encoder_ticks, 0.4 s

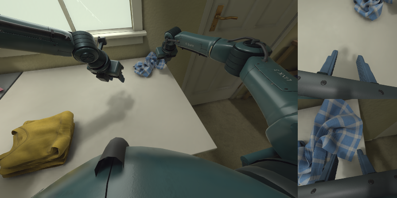R joints 86 28 -92 52 -101 59 24, 710 -248 847, 47 3 -88, 7 -100 1, 45. L joints 121 19 -126 102 89 -42 56, 527 24 912, 44 -24 -87, -47 -88 0, 45. Torso joints 302. Base. Head -14 49. Camera 105 -19 1228, 64 -16 -75, -24 -97 0
3030,2368,998,2642,896,2720,2318,45,3424,2267,617,3206,3065,1571,2680,45,302,0,0,2048,1892,2600

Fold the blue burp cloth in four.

2992,2331,1026,2547,947,2683,2143,42,3424,2267,617,3206,3065,1571,2681,45,303,0,0,2048,1891,2600
